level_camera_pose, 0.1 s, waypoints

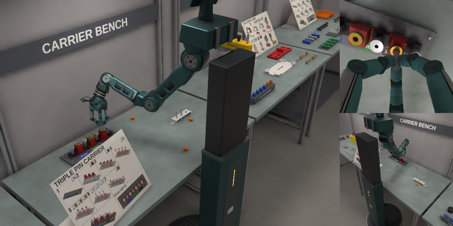R -379 1057 1652, 0 100 0, 78 0 62, 6, tips 0 -11 152, 10 6 153, -10 6 152. Base. Camera 1174, -1 52 85, 100 1 0
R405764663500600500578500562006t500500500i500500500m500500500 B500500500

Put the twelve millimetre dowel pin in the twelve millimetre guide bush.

R405769663500600500579500562000t500513493i483490489m517490489
